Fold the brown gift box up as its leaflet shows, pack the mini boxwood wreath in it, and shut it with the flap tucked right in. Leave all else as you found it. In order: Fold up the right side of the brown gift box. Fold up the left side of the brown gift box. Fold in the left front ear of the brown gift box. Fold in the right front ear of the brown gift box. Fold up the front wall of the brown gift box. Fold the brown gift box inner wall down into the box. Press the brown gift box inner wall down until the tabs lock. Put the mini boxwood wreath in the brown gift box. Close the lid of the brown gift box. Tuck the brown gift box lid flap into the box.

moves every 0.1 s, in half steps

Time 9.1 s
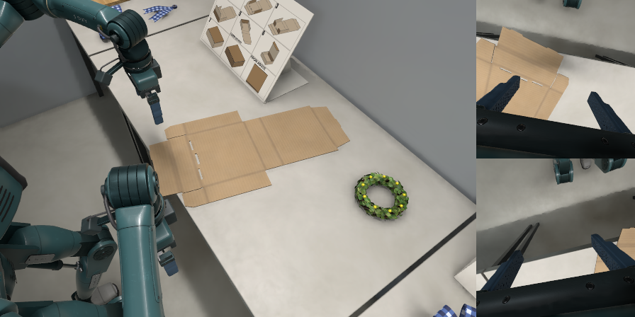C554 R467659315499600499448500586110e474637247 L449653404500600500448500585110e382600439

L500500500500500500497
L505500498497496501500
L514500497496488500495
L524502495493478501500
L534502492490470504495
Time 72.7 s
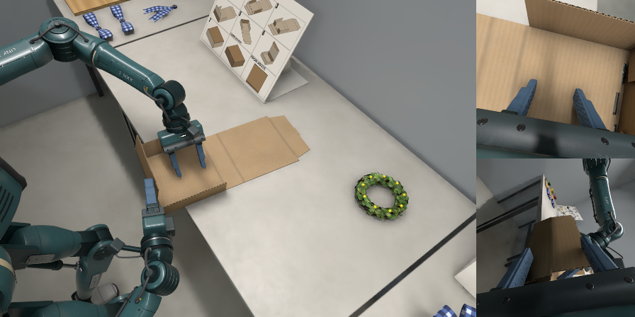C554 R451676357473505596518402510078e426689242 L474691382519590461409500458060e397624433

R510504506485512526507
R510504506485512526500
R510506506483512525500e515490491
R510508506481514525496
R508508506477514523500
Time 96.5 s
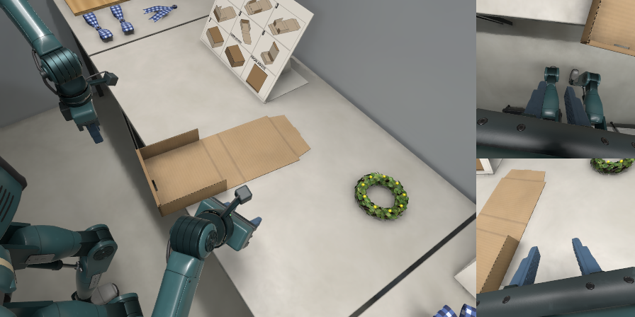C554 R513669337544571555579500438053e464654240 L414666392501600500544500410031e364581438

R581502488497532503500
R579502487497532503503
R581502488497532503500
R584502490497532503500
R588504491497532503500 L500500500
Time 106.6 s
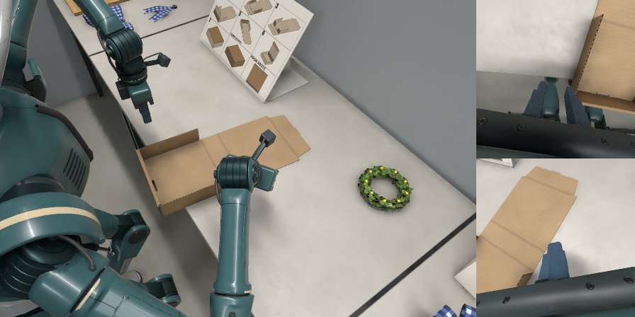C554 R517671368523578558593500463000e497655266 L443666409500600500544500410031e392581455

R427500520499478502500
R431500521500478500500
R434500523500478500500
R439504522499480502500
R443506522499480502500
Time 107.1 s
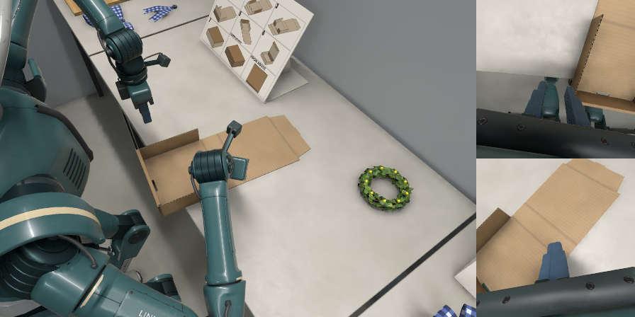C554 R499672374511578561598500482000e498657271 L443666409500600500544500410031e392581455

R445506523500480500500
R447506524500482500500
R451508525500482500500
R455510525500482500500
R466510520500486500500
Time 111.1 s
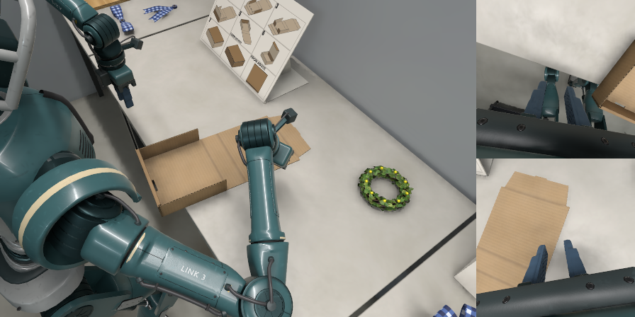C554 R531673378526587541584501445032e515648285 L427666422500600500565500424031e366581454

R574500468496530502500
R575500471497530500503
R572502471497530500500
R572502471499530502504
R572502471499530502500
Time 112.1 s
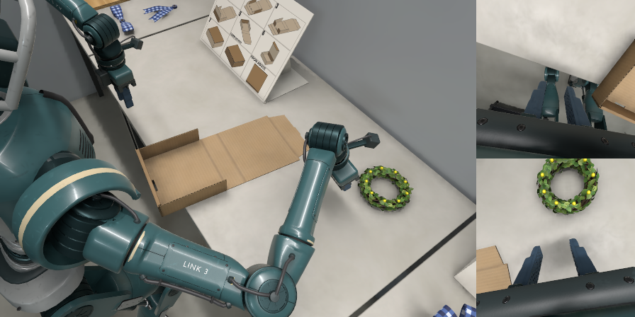C554 R571675363538591518540501409048e517646289 L427666422500600500565500424031e366581454

R574504475496532505500
R571506479498532506504
R571506479498532506500
R568506479499532504503
R570508480499532504500
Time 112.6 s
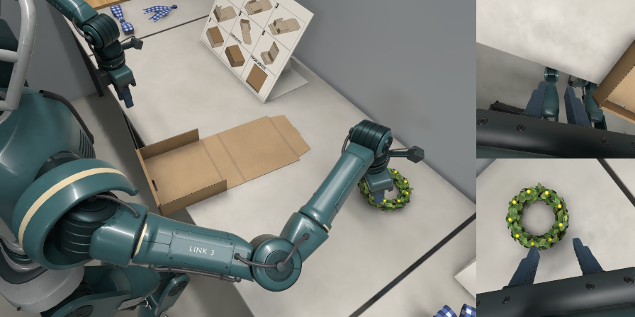C554 R590676357535593505511501401055e520644301 L427666422500600500565500424031e366581454

R569508482498530506500
R555504487499524504500
R536502492500518503500
R521502496
R507500500498502499504
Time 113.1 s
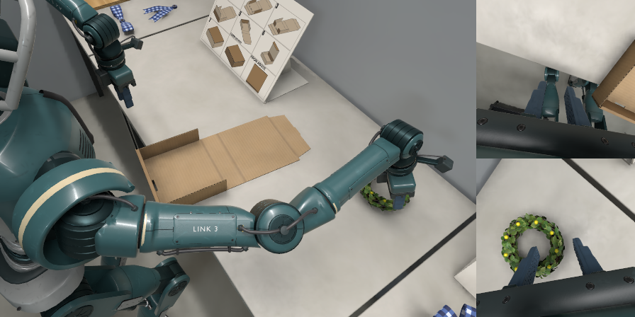C554 R601678354531595499494501400055e522638316 L427666422500600500565500424031e366581454

hold
R500500500
R500502500500500500497
R500500500
hold
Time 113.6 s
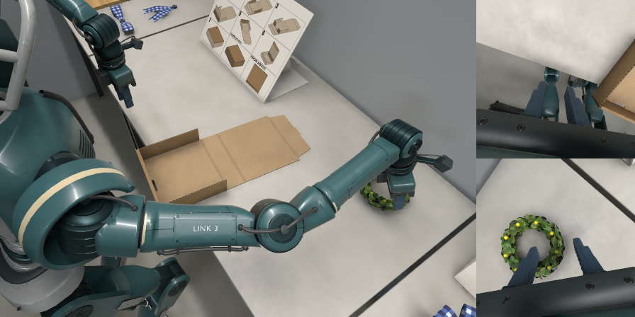C554 R601678354532595498494500400056e522638316 L427666422500600500565500424031e366581454

hold
hold
R500510500
R502520501
R504530501
R506536502
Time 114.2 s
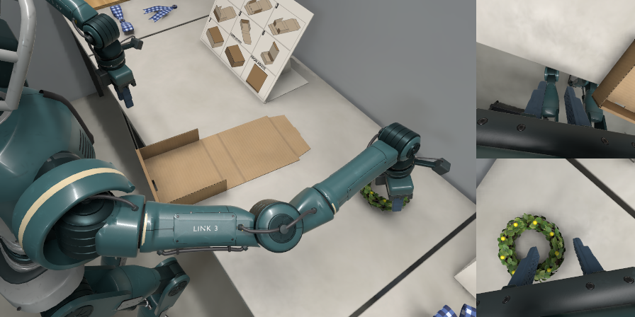C554 R602681354532595498494500400056e521639316 L427666422500600500565500424031e366581454

R504534501
R502530501
R502526501
R500524500
R501520498
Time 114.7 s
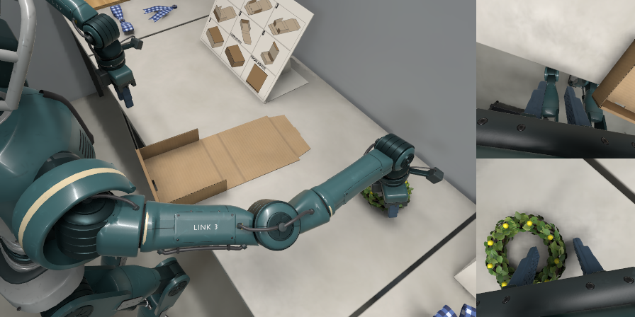C554 R602690354532595498494500400056e521642318 L427666422500600500565500424031e366581454

R502516497
R503510500
R502506501
hold
hold
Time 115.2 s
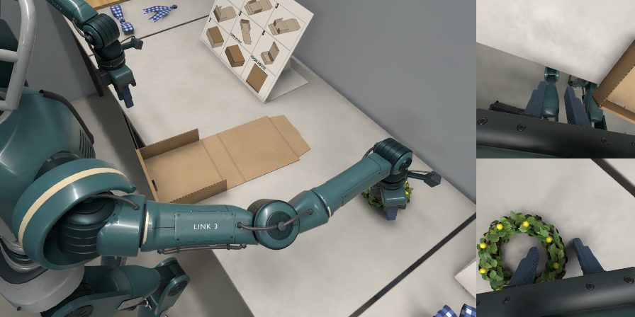C554 R603692354532595498494500400056e520642319 L427666422500600500565500424031e366581454

hold
hold
R500500500500500500492
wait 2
R500500500500500500492
hold
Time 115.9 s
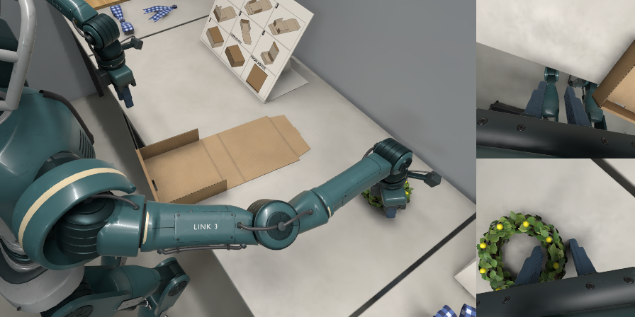C554 R603692354532595498494500400040e520642319 L427666422500600500565500424031e366581454

R500500500500500500492
hold
R500500500500500500492
hold
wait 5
R500496500
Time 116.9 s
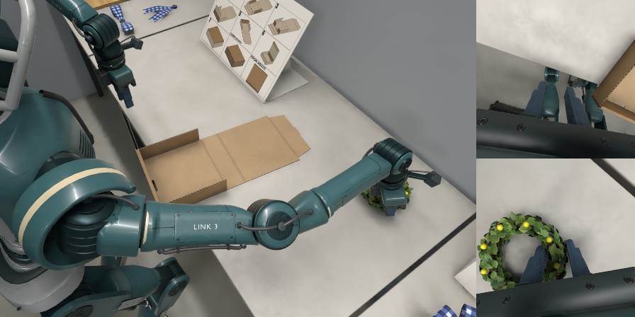C554 R603692354532595498494500400034e520642319 L427666422500600500565500424031e366581454

R500492500
R500488500
R500484500
R500482500
R499482502
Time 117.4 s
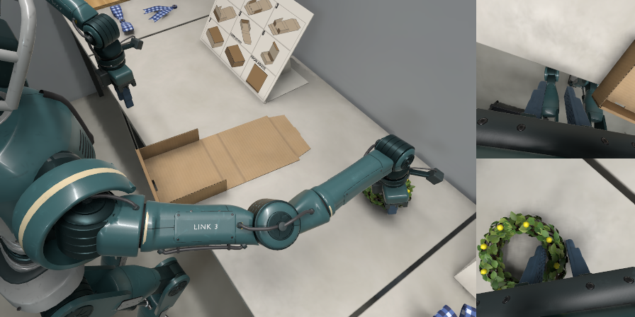C554 R603689354532595498494500400034e521641318 L427666422500600500565500424031e366581454

R499486502
R500492500
R500496500
hold
hold
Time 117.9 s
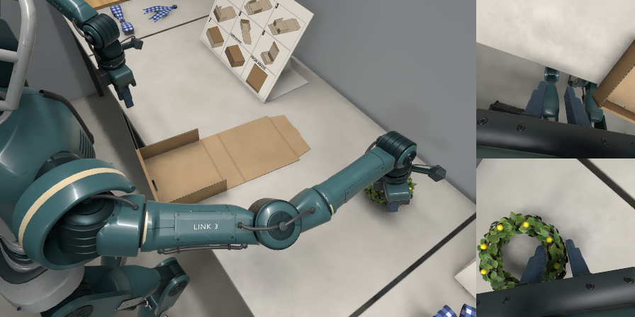C554 R603687354532595498494500400034e521640318 L427666422500600500565500424031e366581454

hold
R497492500500498500500
R491484498500494500500
R486476499500492500500
R480470500503488500500
R476472502502486501500
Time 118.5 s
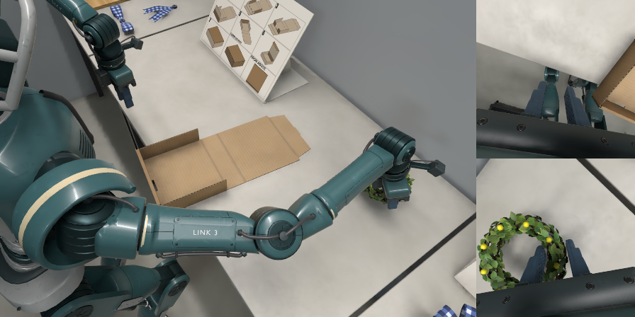C554 R600682354532595501500501400034e521641312 L427666422500600500565500424031e366581454

R476478499500486500500
R473484502500484500500
R472488504500482500500
R470488507502480501500
R467488507500478503500
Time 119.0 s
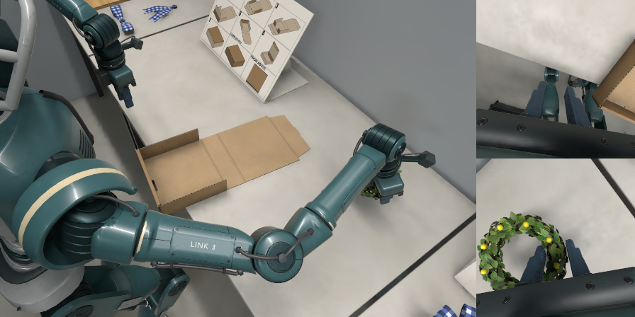C554 R592677355532595506517501401034e521643304 L427666422500600500565500424031e366581454

R464490511499476502500
R463492512500476500500
R463492512500474500500
R460492513500474500500
R458494513502474501500
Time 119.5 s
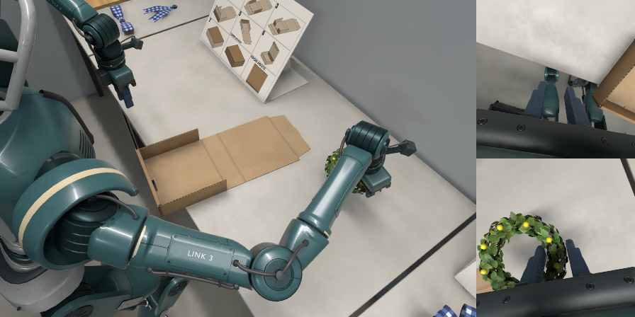C554 R582675359530595513540500408034e519643297 L427666422500600500565500424031e366581454

R458494513502474501500
R456494515500472500500
R456494515500472500500
R454496515499472502500
R456496515499474502500
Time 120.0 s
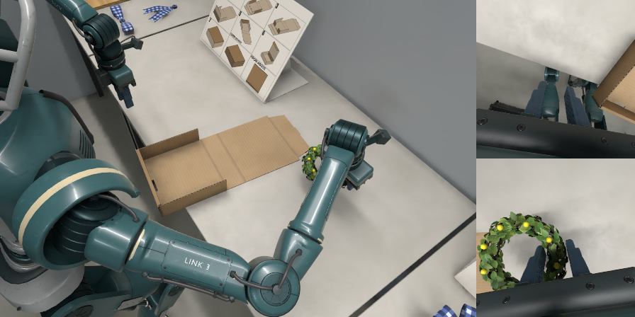C554 R570674363525595520562500422034e518644291 L427666422500600500565500424031e366581454

R454496515502474501500
R453498512502474501500
R454498511500474500500
R452498511500476500500
R448500509500476500500
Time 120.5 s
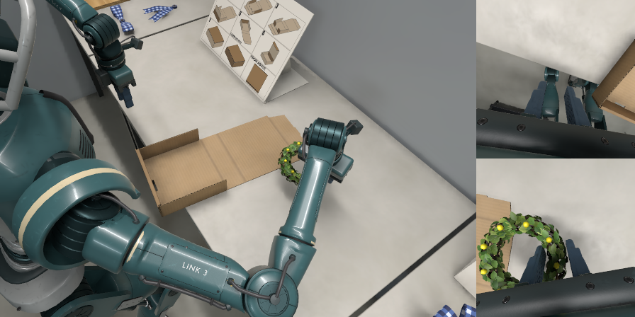C554 R557673366520595526579500439034e517644287 L427666422500600500565500424031e366581454

R447500507499476502500
R444500508500476503500
R442500511502474501500
R440500510500474500500e495508494
R440500507500474500500
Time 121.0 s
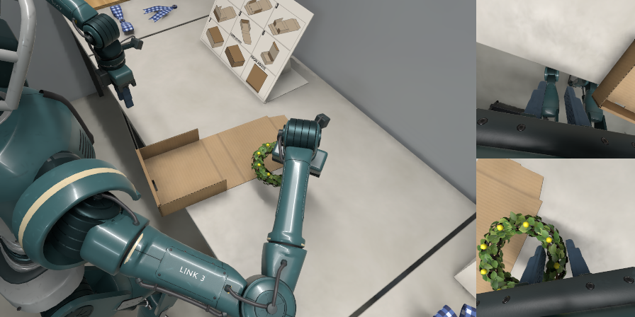C554 R541673369513595529592500460034e516644284 L427666422500600500565500424031e366581454

R440500510499474502500
R442500511499474502500
R442500511500474500500
R440500510502474501500
R440500510502474501500
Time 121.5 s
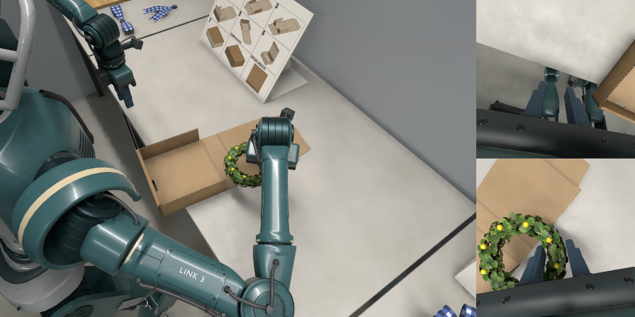C554 R525673372505595532599500484034e515645284 L427666422500600500565500424031e366581454

R439500511500476500500
R440500513499476502500
R440500513499476502500
R445500513500476500500
R446500515500476500500
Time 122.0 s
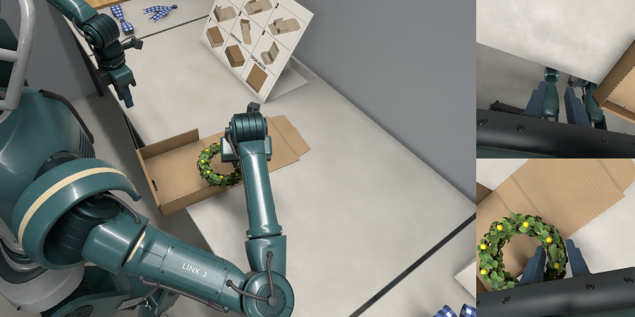C554 R508673375498595532600500507034e516648288 L427666422500600500565500424031e366581454

R450502517500478500500
R450502520499480502500
R451502518499480502500
R454504518502480501500
R453506519502480501500
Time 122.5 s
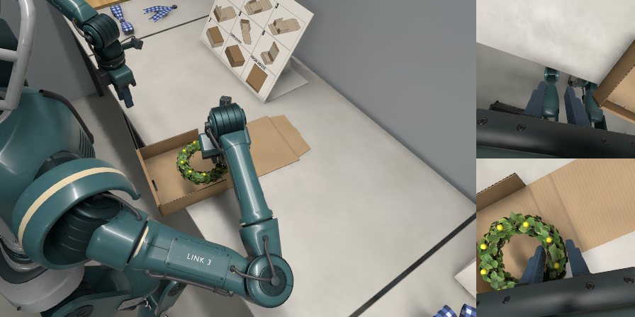C554 R495674380491595531596500527034e517652297 L427666422500600500565500424031e366581454

R454506521500482500500
R456506522500482500500
R459506521500482500500
R467506517500486500500
R476504512500490500500
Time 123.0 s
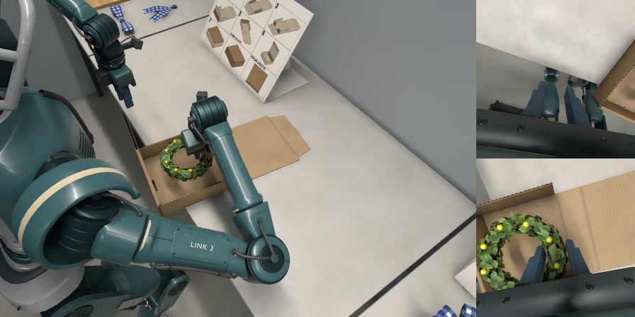C554 R483676386487595529591500542034e516655307 L427666422500600500565500424031e366581454

R488502506
R496500502500498503500
hold
R500500500500500500500
R500500500
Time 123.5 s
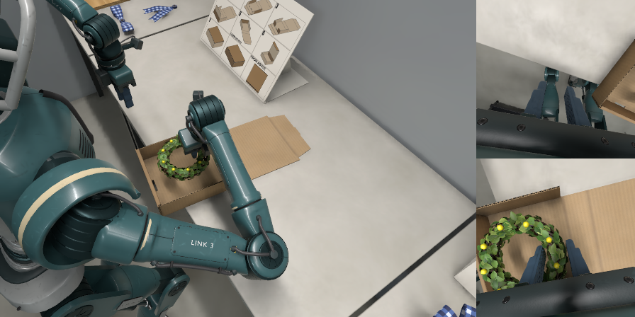C554 R482676387485595528589500545034e516656308 L427666422500600500565500424031e366581454

R500502500
R501510498
R501522498
R501534498
R500540500
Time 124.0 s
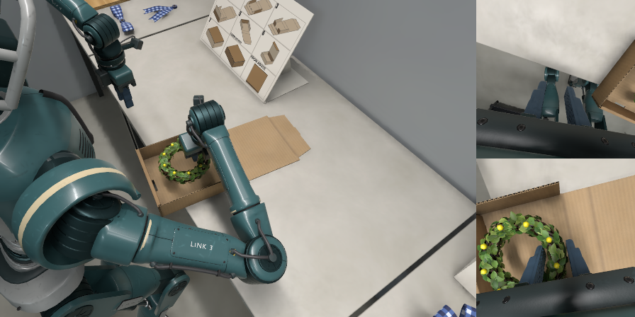C554 R482681386486595528589500545034e515657306 L427666422500600500565500424031e366581454

R499538502
R500532503
R502528501
R500522500
R500518500
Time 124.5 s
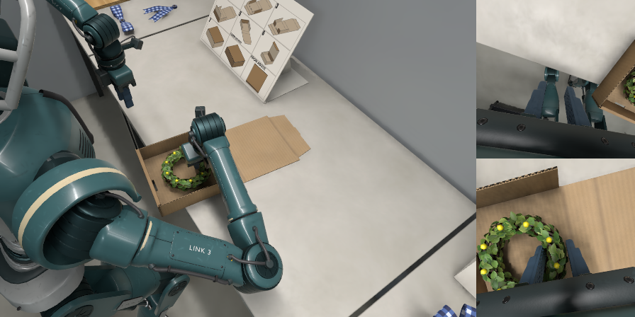C554 R482690387485595529589500545034e513661304 L427666422500600500565500424031e366581454

R500514500
R500508500
R500504500
hold
hold
R500502500500500500515
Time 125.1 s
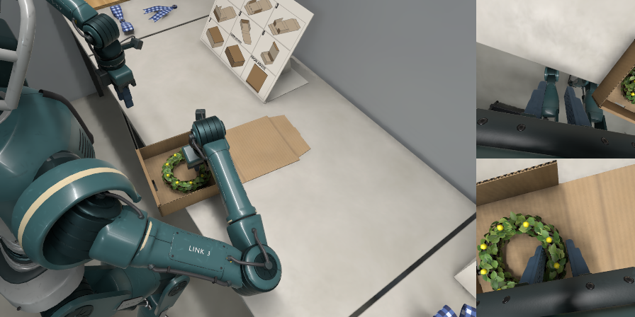C554 R482691387486595528589500545034e513661303 L427666422500600500565500424031e366581454

R500502500500500500508
hold
R500502500
R500502500500500500508
hold
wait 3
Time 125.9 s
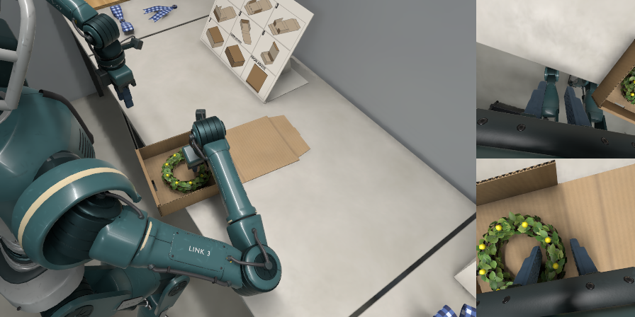C554 R482692387486595528590500545049e513661303 L427666422500600500565500424031e366581454

hold
R498498499
R498494499
R500482500
R502468501
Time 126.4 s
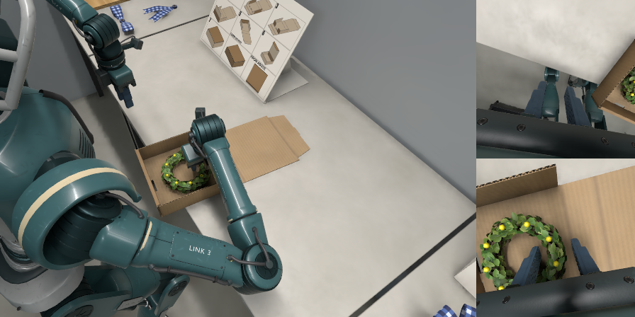C554 R482689387485595528590500545049e513661304 L427666422500600500565500424031e366581454

R502456501 L502500497
R499448502 L510500490500502500500
R499456502 L511500488
R499478502 L506500495500502500500
hold
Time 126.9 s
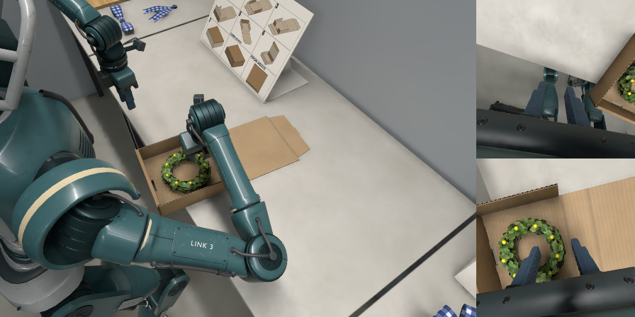C554 R482679387486595528590500545049e515657308 L428666421500600500564500423031e369581454

hold
hold
R516490489506500512500 L512500487500504500503
R531480479511502526500 L526502475500506500497
R541476473513502532500 L531502469500506500500
R538476476513502532500 L527502471500506500500
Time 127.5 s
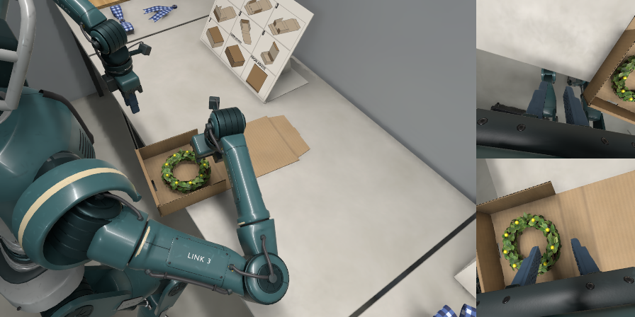C554 R487676383471589535589511544049e515655296 L433666416500600500561500421028e376580453

R537478478511504531500 L525504471500508500500
R537480478511506531500 L526504472500508500500
R537484481510506530500 L527506475500506500500
R538488483511506528500 L527506475500506500497
R538490486509506527500 L524506475500508500500
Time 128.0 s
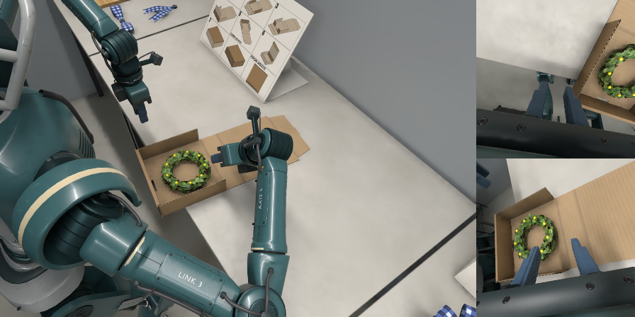C554 R498671378450573545585532542049e512652282 L440667409500600500556500417025e387580449

R538492486508508529500 L521506476500508500500
R538494486508508529500 L522506477500506497500
R541496489507510530500 L522508477500506497500
R542496491505510529500 L521514478500508500500
R540496493504512531500 L520520480500508500503e533506483
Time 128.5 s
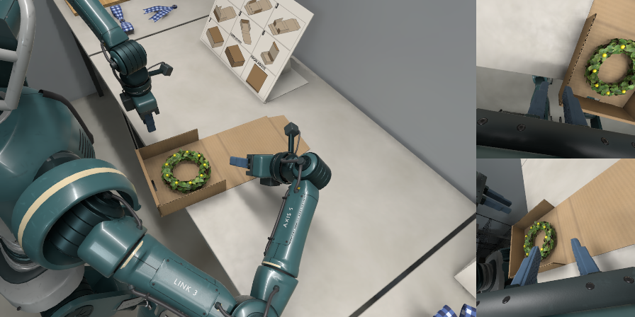C554 R509669374436553555576552539049e510653278 L446670403501600500550500413025e396581446

R542494494504512531500 L517526480500508500500
R541496496504514531500 L513526482500506500495
R541496499504514531500 L511524486500504500500
R541498499503514530500 L508518489500504500500
R542498501503516530500 L505508494
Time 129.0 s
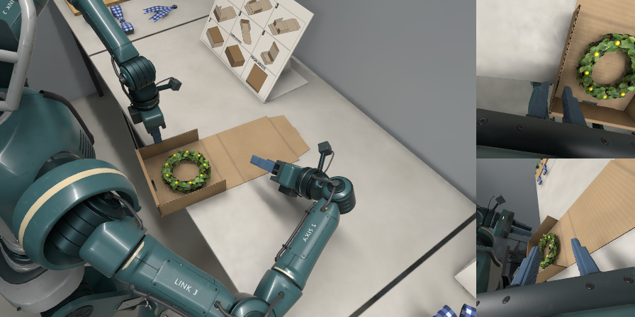C554 R520668373431531566563571532049e509657280 L450676398500600500545500411023e403584442

R542496504501516528500 L501502498
R541496509501516526500
R540498510501518526500
R539502512498518526500
R540502513498516526500
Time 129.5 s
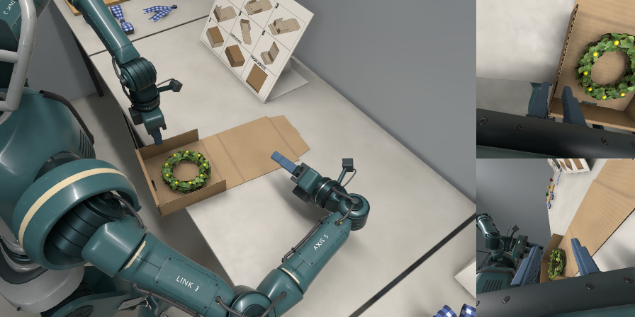C554 R532668375437514576546585523049e509660284 L450676398500600500545500411023e404584442

R540500513498516526500
R540502513495518526500
R539504515495520526500
R538504516495520526500
R540506517492520527500
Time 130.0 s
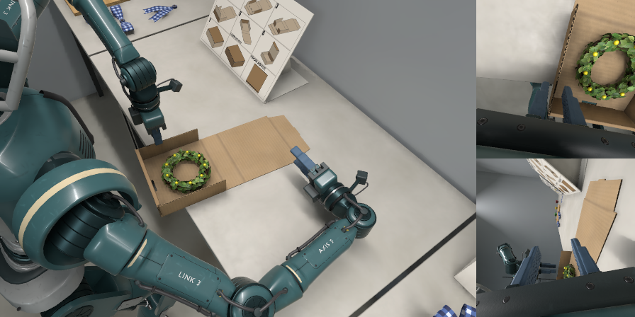C554 R543668379449502586526595514049e509663288 L450676398500600500545500411023e404584442

R537506518492518524500
R522504511496510515500
hold
hold
hold
hold
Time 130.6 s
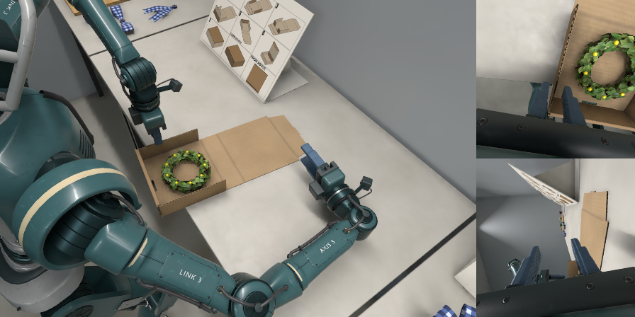C554 R547669381456499590516598509049e509663290 L450676398500600500545500411023e404584442

L500514500500500500503
L500528500500500500496
L500532500
L502532501500500500491
L502534501
